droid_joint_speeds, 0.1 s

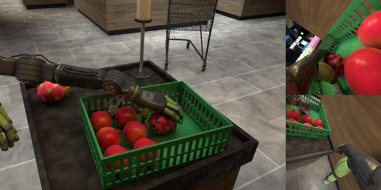R joints 110 14 -86 101 -106 93 -94, 466 30 186, 0 0 -100, 100 0 0, 96, tips 15 -12 123, 21 106 124, 4 106 125, -13 107 122, -28 104 102. L joints 78 24 -56 26 43 -33 2, 795 394 41, 36 25 -90, -93 3 -36, 96, tips 16 25 115, 21 -111 121, 4 -111 124, -13 -111 119, -28 -107 101. Torso joints 201. Camera 908 -287 563, -23 82 -52, 96 29 4

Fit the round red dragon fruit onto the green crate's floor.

[0.00, 0.00, 0.00, 0.00, 0.00, 0.00, 0.00, 0.00, 0.000, 0.000, 0.000, 0.000, 0.000, 0.000, 0.000, 0.000, 0.000, 0.000, 0.000, 0.000, 0.000, 0.000, 0.000, -0.06, 0.19, 0.04, 0.22, -0.02, 0.05, 0.03, 0.00, 0.006, -0.030, 0.020, 0.000, 0.000, 0.000, 0.000, 0.000, 0.000, 0.000, 0.000, 0.000, 0.000, 0.000, 0.000, 0.000]
